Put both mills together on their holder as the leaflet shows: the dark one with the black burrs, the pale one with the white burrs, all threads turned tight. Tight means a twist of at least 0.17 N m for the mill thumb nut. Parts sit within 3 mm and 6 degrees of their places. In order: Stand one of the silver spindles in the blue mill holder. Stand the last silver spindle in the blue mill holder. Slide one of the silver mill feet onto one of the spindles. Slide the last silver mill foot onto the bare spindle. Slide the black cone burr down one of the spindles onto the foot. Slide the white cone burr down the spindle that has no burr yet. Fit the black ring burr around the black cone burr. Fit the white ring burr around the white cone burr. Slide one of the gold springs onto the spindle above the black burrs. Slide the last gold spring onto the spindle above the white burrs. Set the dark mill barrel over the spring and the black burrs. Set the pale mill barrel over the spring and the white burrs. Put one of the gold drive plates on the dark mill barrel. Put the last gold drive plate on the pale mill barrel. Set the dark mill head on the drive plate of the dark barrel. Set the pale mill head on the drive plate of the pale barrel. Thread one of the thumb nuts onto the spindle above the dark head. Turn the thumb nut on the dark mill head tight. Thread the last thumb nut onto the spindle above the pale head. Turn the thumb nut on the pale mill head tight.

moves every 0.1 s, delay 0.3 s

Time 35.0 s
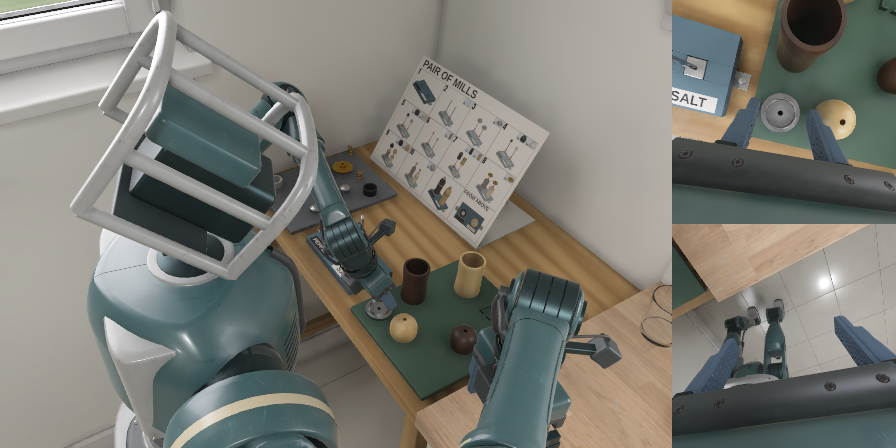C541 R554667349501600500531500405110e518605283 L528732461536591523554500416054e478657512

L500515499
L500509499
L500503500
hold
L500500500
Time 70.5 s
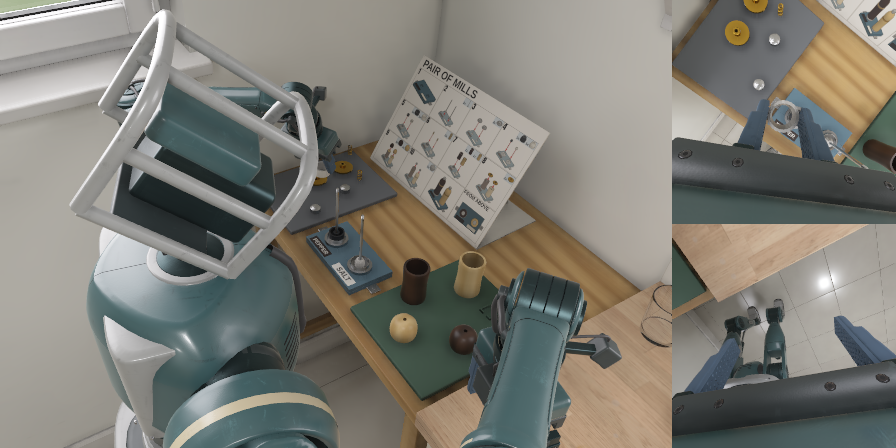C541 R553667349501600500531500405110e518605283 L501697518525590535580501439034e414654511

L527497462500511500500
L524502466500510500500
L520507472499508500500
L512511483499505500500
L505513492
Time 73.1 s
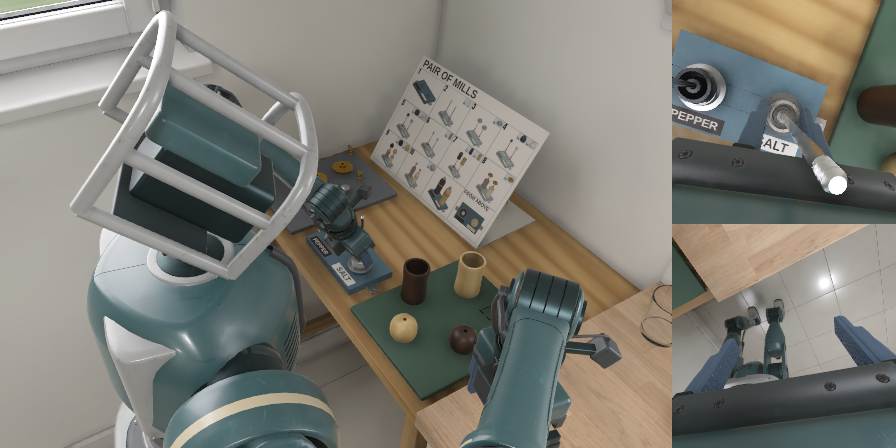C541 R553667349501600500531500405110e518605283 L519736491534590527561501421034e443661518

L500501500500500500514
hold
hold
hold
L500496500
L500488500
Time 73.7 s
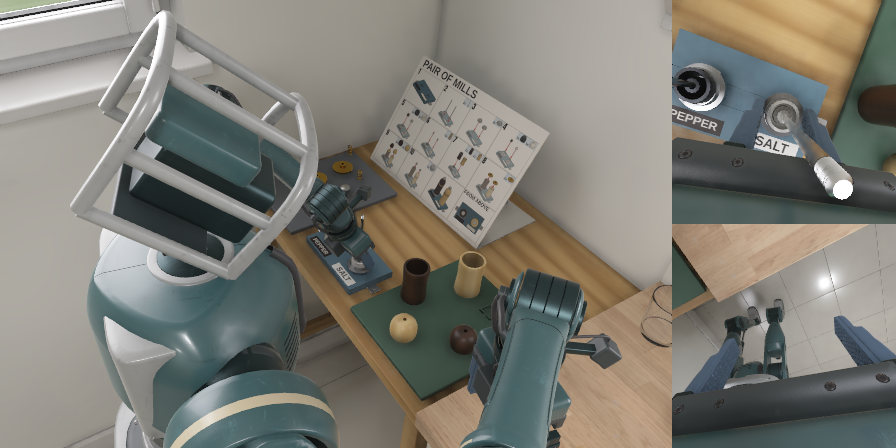C541 R554667349501600500531500405110e518605283 L519736491534590527561501421048e443661518

L500476501
L500462501
L500452503
L500447505
L500450510
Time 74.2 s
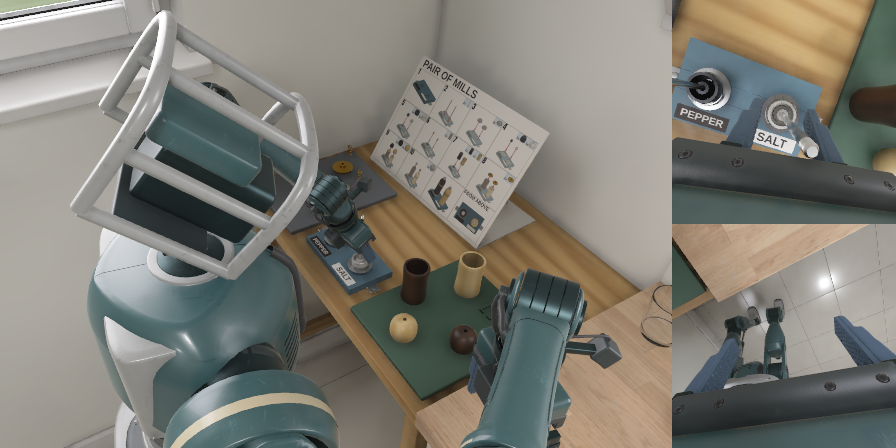C541 R554667349501600500531500405110e518605283 L519726492534590527561501421048e440659518

L500457516500499500500
L501472522
L501491527500499500500
L501506535
L501515544500498500500
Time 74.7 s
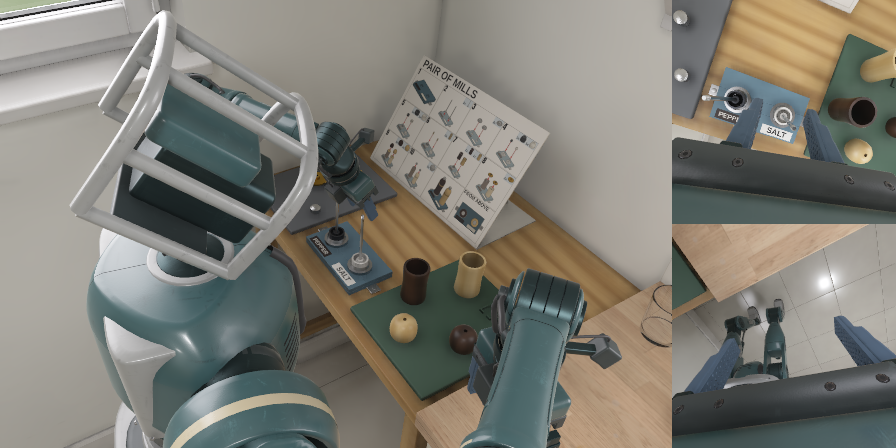C541 R553667349501600500531500405110e518605283 L519703498533590527562501422048e434655517

L501519550
L501520552500498500500
L501520553500498500500
L500520553501498500500
L501520552501498500500
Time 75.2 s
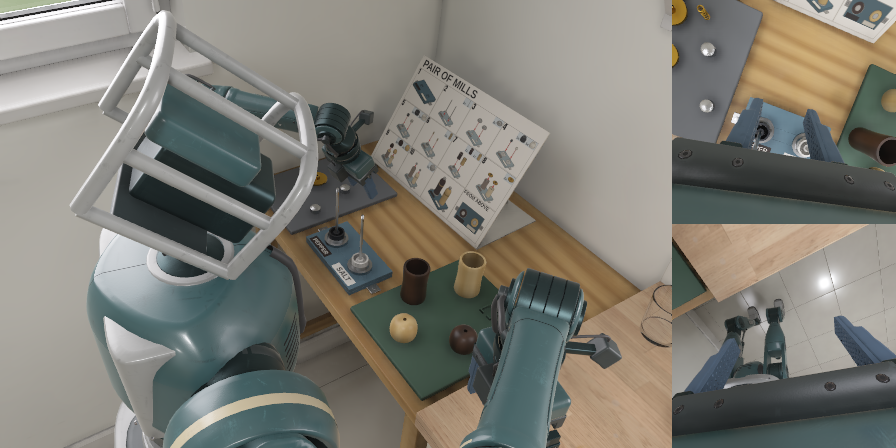C541 R553667349501600500531500405110e518605283 L520710522532591527564501423048e428655516

L501520552500498500500
L501521552500498500500
L501522552500498500500e519503505
L501522550501498500500e522502505
L502522547501498499500
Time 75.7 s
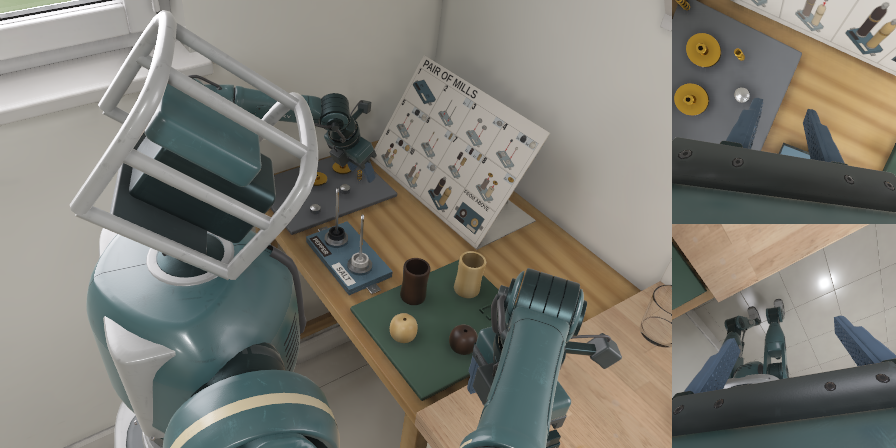C541 R553667349501600500531500405110e518605283 L520721550530591529567501426048e432656517

L502521537
L501517523500499500500
L501511511
hold
hold
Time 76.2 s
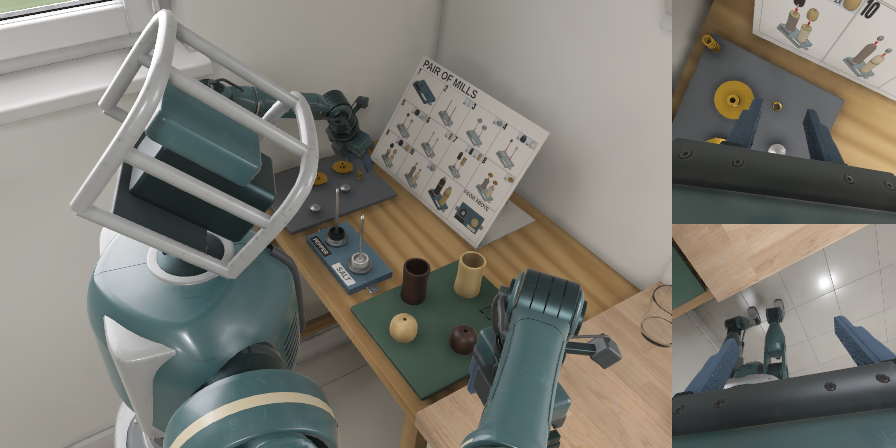C541 R554667350501600500531500405110e518605283 L521732572530591529569501427048e443659518

hold
L500500500500500500478
hold
hold
hold
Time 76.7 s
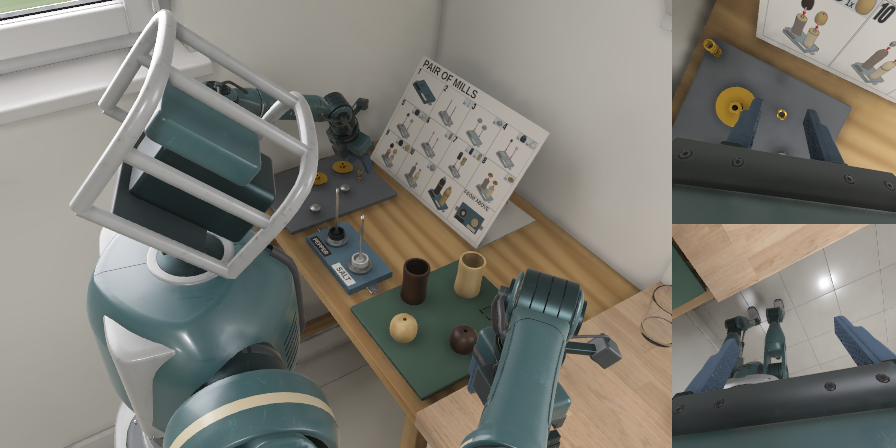C541 R553667349501600500531500405110e518605283 L521733572530591530569501427043e444659518

hold
hold
L500504500
L500511500
L500517500
L500519500
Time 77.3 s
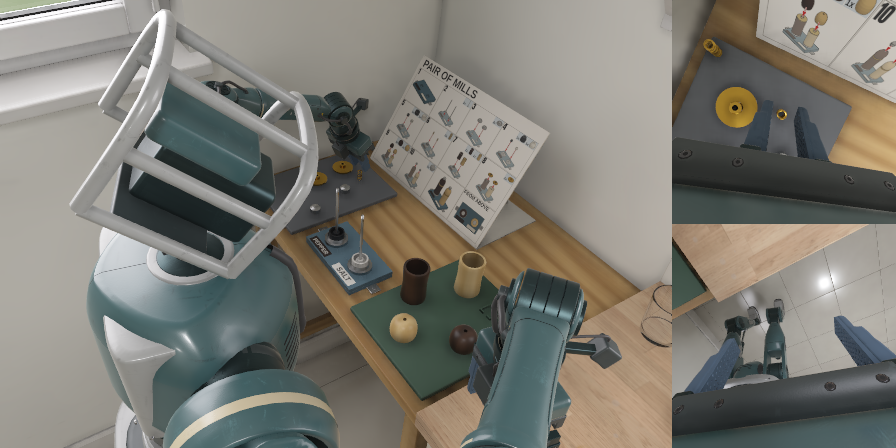C541 R553667349501600500531500405110e518605283 L521734572530591530569501427026e445660518

L500515500
hold
hold
hold
L500500500501500500474
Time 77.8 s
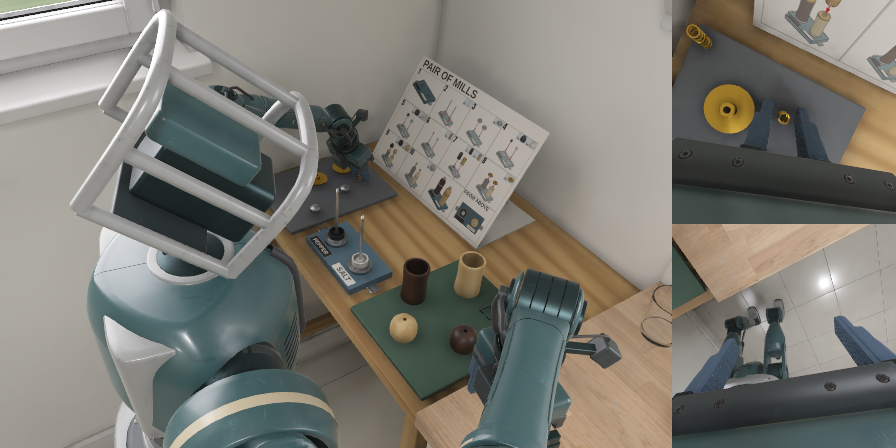C541 R554667349501600500531500405110e518605283 L521741572530591529569501427026e447662518

hold
L500500500500500500500
hold
hold
hold
L500496500
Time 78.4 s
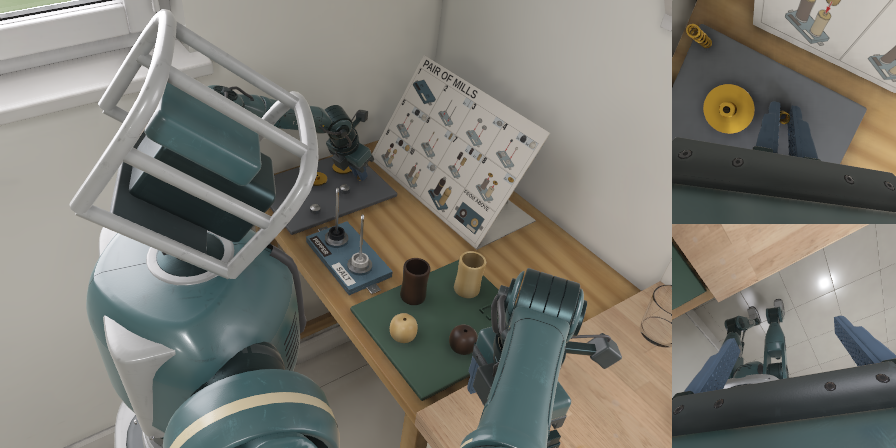C541 R553667349501600500531500405110e518605283 L521741572530591530569502427011e447662518

L500490499
L499480495
L497470488500501500500
L495465477
L492467465500502500500
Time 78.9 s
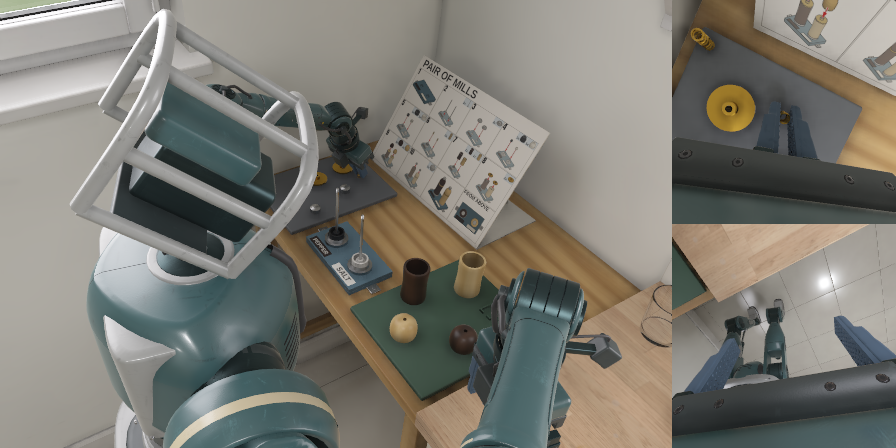C541 R554667349501600500531500405110e518605283 L521737572530591530569502427011e445660518

L490471457499502500500
L489473455499502500500
L489474454499502500500
L489475454499502501500
L489475454499502501500
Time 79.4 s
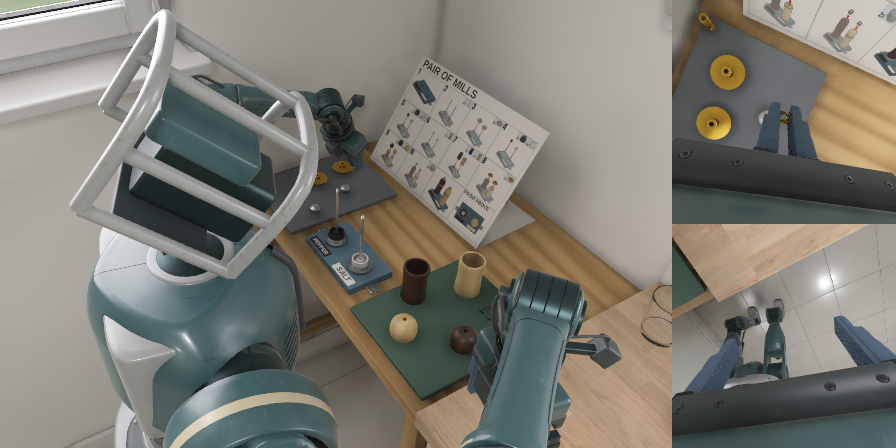C541 R553667349501600500531500405110e518605283 L517721556531590529567501426011e432656517

L490474454500502500500
L490474454500503500500
L490474454e488501496
L490479458499502501500e492502497
L492486465e495502499
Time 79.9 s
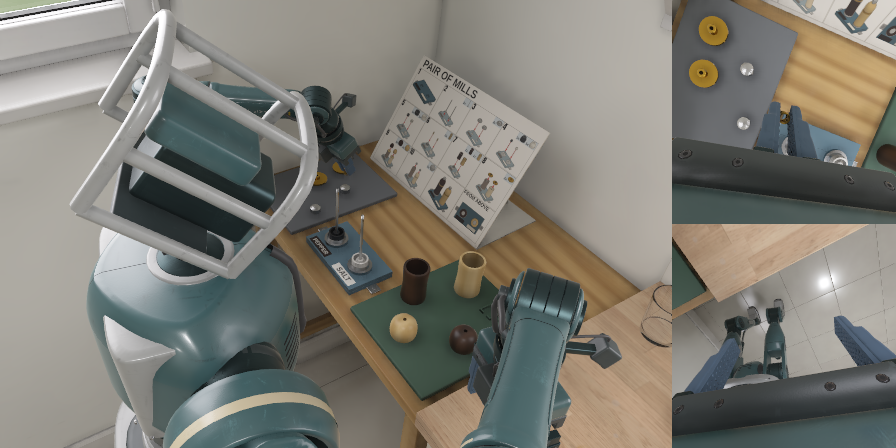C541 R553667349501600500531500405110e518605283 L510705529532590529564502423011e418653513

L495494475499501500500e497500499
L497503487499501500500e498500500
L499506495e499500499
L500504499e500501500
hold
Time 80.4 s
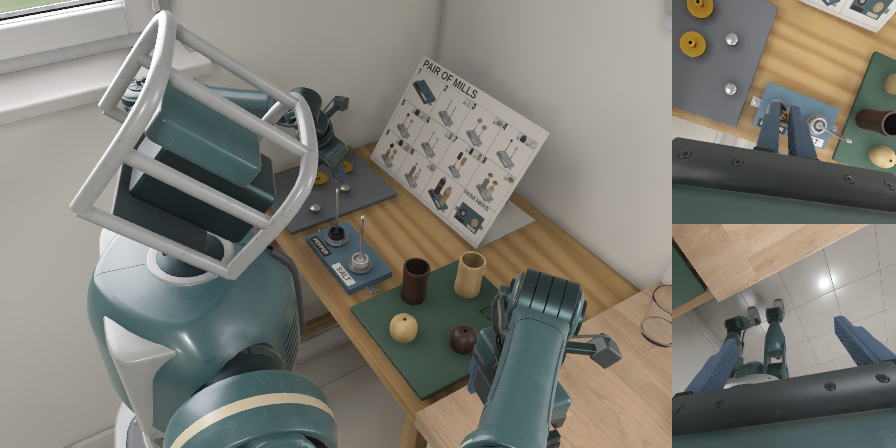C541 R554667349501600500531500405110e518605283 L507699513533590527562501422011e415654511

hold
hold
L500502500
L500505500
L500509500
L500513500
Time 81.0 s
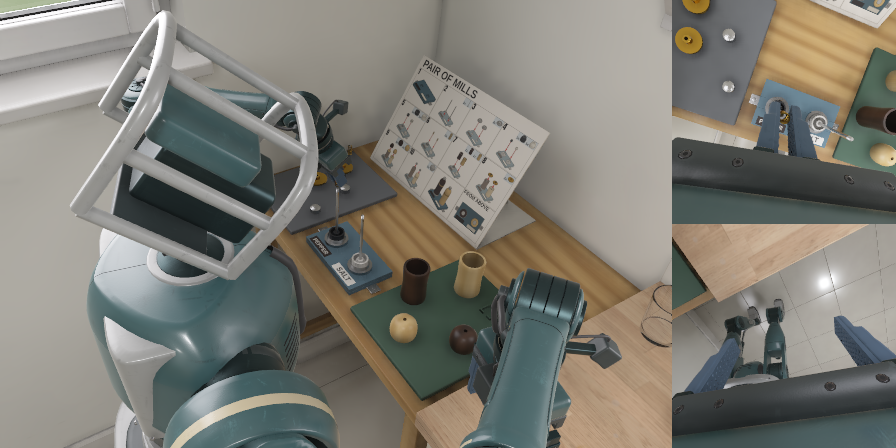C541 R553667349501600500531500405110e518605283 L507700513533591527562501421011e415654511

L500522500
L500531500
L500540500
L500546500
L500545500
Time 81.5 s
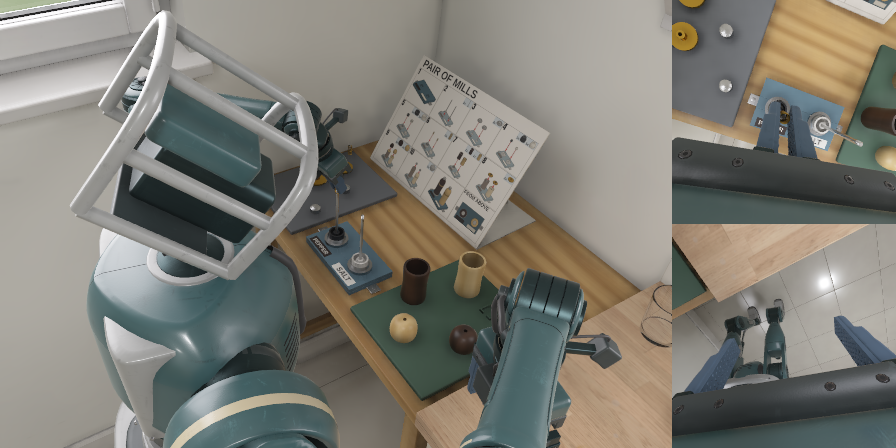C541 R553667349501600500531500405110e518605283 L507708513533591527562501421011e415654511

L500539500
L500527499
L499516500
L499507500
hold
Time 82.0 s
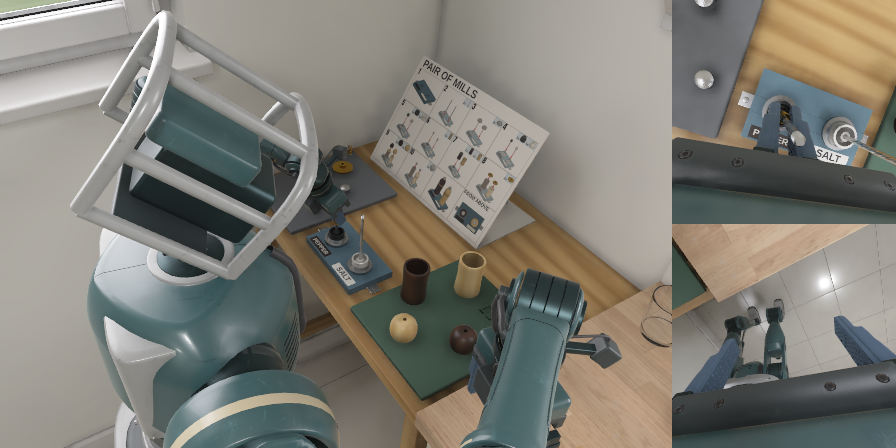C541 R554667349501600500531500405110e518605283 L507730513533591526562501421011e420655513

hold
L500501500500500500515
hold
hold
hold
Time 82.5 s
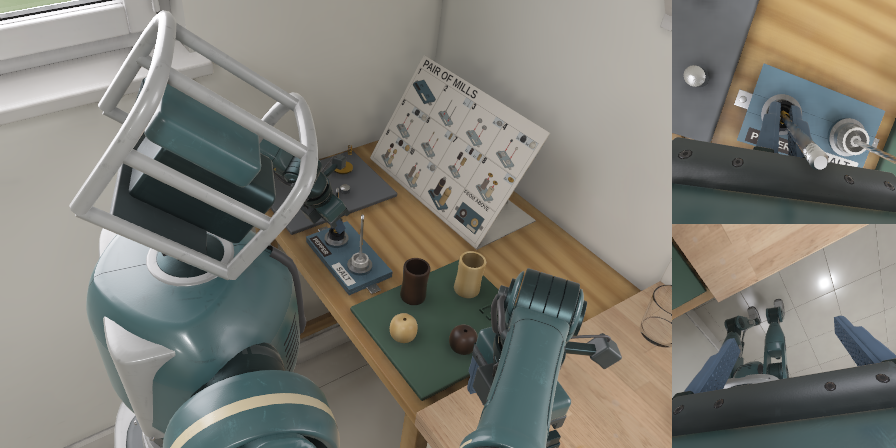C541 R553667349501600500531500405110e518605283 L506733513533591527561501421011e421655514

L500498499
L497494498
L493487496
L486476494
L478468495e467495485
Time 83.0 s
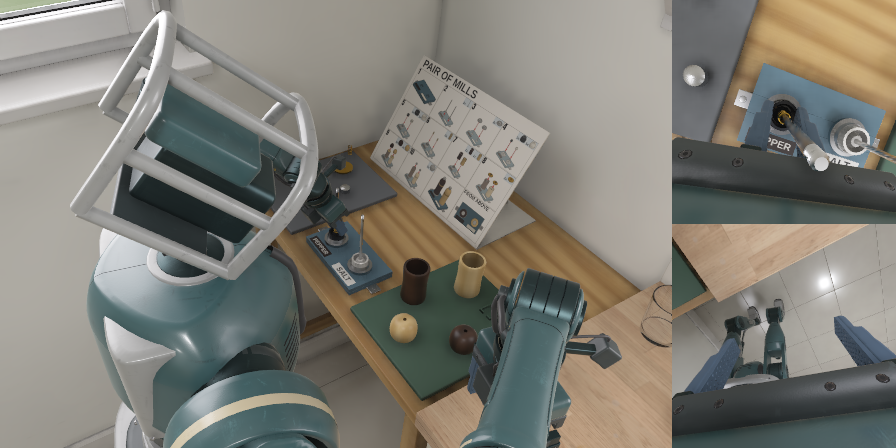C541 R554667349501600500531500405110e518605283 L506733513533591527561501421026e420654513

L472469503e461496478
L470476514e461496475
L474486529500499500500
L480494541500497500500
L491501549501495499500
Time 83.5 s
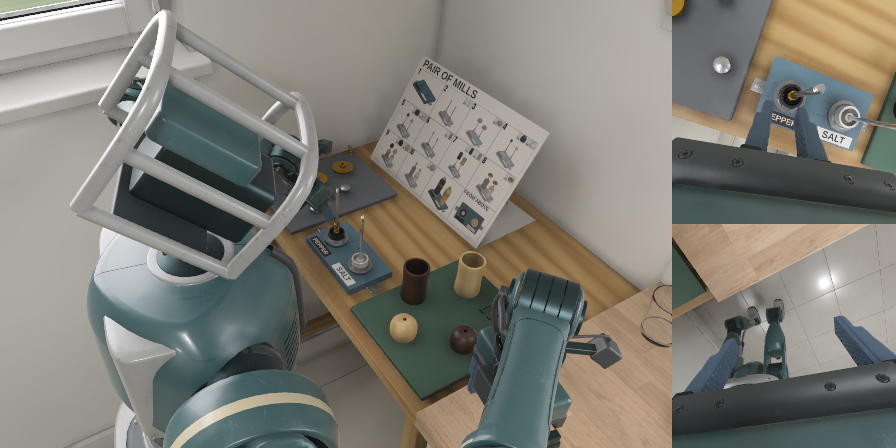C541 R553667349501600500531500405110e518605283 L496719512533590527562501421026e403652504

L501504553502493499500
L510506553502492499500
L515507552502491498500
L518508551502490498500
L519509551502489498500
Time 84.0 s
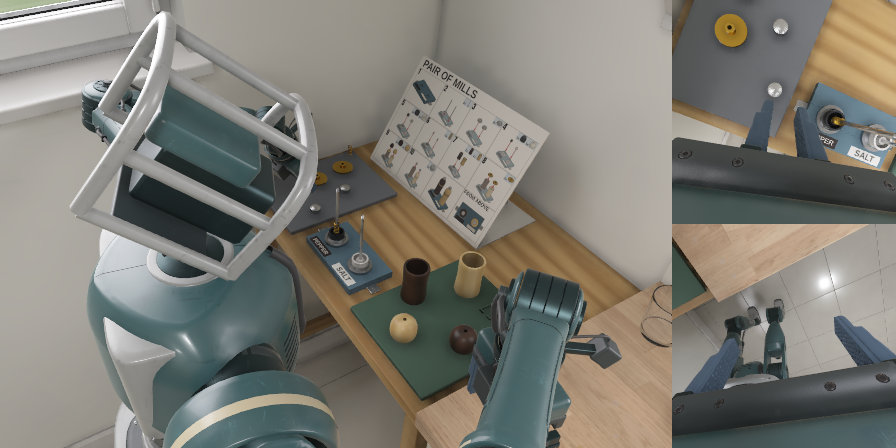C541 R553667349501600500531500405110e518605283 L490718536532590531568501427026e403651504

L520509551503490499500
L521509551503490499500
L521509550503490498500
L520509550503490498500
L520510550503490499500e547507512
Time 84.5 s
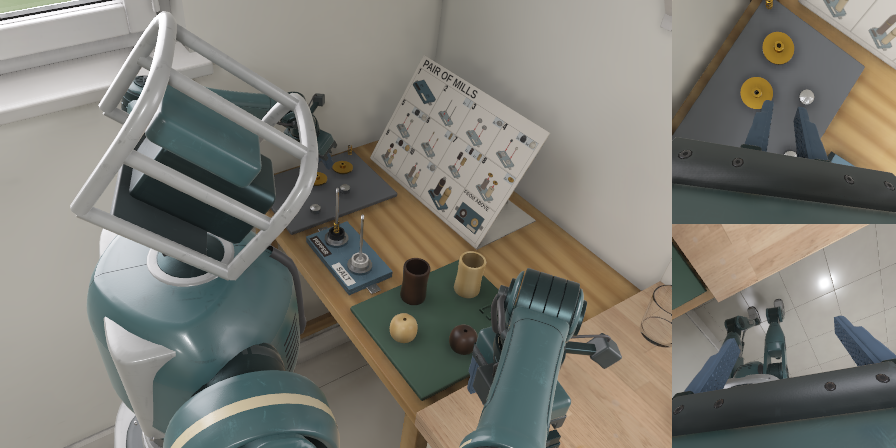C541 R553667349501600500531500405110e518605283 L500722564528588539580501440026e421655514

L520510549503490499500e551506508
L519510546503491499500e553509504
L516512541503492499500
L512512529502494499500
L508511517501496500500
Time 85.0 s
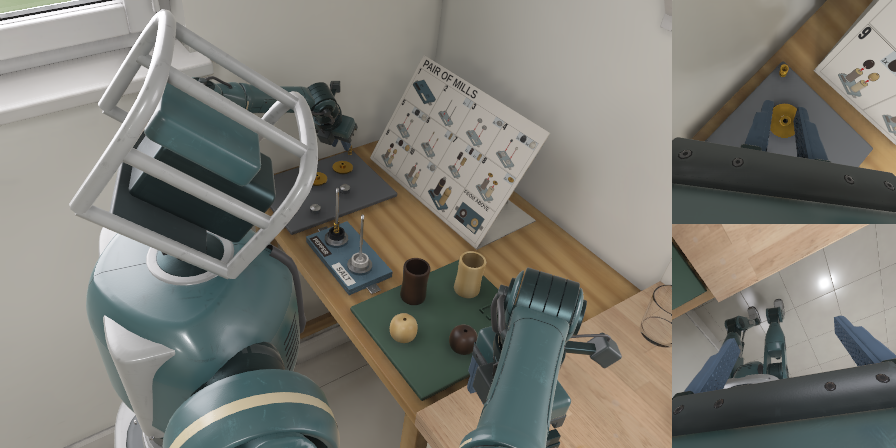C541 R554667349501600500531500405110e518605283 L510728590522585547589501455026e446659518

L504508507501498500500
L502503502
hold
hold
L500508500
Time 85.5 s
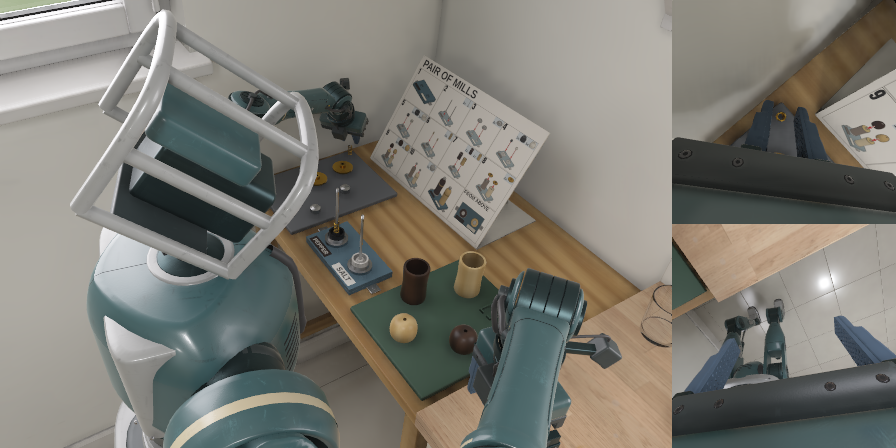C541 R554667349501600500531500405110e518605283 L515733601519584551593502462026e460664517

L500516501
L501520500
L500518500
L500511500
hold
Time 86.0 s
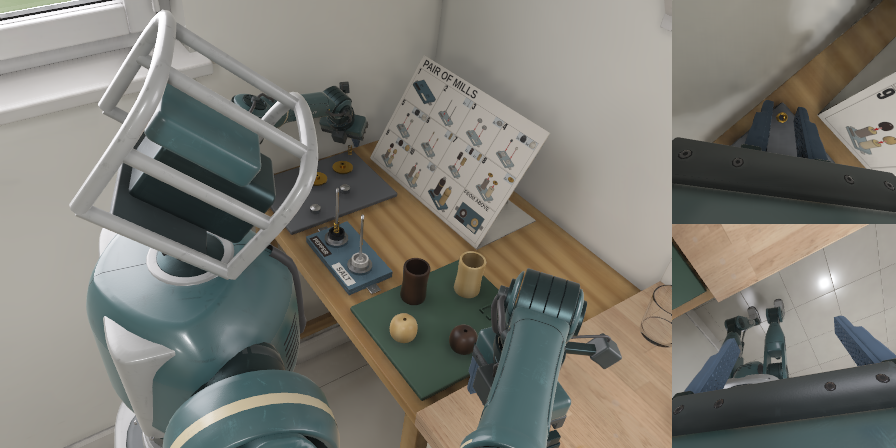C541 R553667349501600500531500405110e518605283 L515737601519584551593502462026e463667516

hold
hold
hold
L500500500500500500474
hold
hold
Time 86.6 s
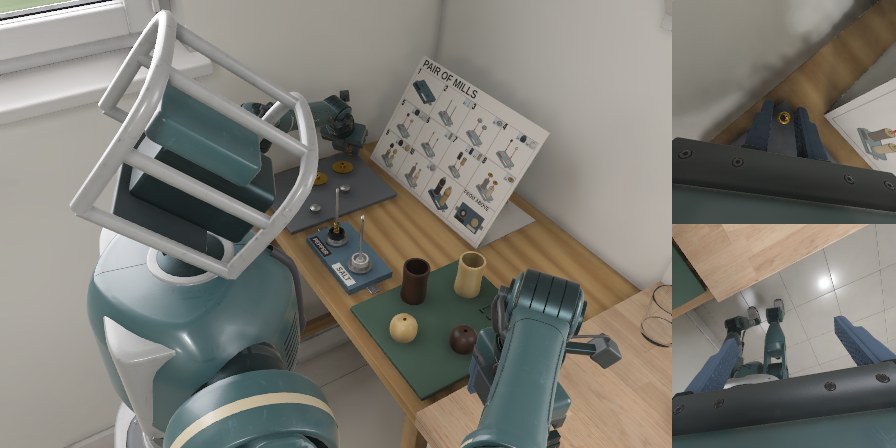C541 R553667349501600500531500405110e518605283 L515741601519584551593502462026e464669515

hold
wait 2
L500499500
L500492499
L500484497
L500477487500502500500
